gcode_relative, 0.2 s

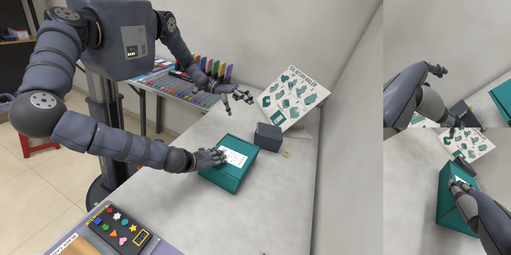R 522 -105 875, 8 26 -96, 24 93 27, 31, tips 55 104 75, 27 145 96, 5 156 99, -18 146 97, -40 123 85. L 527 192 1025, 77 -5 -64, -64 6 -77, 96, tips 15 12 123, 24 -106 124, 6 -106 126, -10 -40 66, -21 -39 59. Base. Camera 709 -592 1414, -38 74 -56, 85 52 12

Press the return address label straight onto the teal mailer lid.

T1 G91 G1 X-0.3 Y0.8 Z14.0 A0.0 B0.0 C0.0 S29.4
T1 M100 (ring) -0.4 -0.3 -0.4
